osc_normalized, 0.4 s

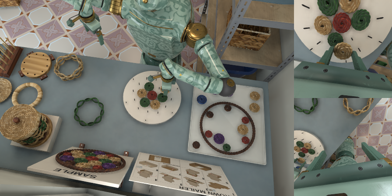R 397 -210 281, 1 0 -100, -33 -94 0, 110. L 402 210 82, 1 1 -100, -91 -41 -1, 57. Base. Camera 903 377 1140, -35 -20 -92, -47 88 -1

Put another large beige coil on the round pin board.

[0.000, 0.000, 0.000, 0.000, 0.000, 0.000, -1.00, -0.051, -0.213, -0.065, 0.000, 0.000, 0.000, 0.12, 0.000, 0.000, 0.000]
